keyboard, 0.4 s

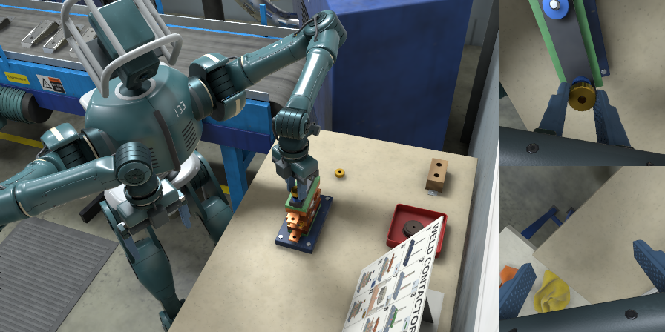R -270 799 644, 0 100 0, 80 0 60, 110. L 15 901 841, 0 100 -1, 62 0 -78, 28. Base. Camera 1076, -8 69 72, 99 11 0

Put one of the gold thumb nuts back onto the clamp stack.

L> f2 x27
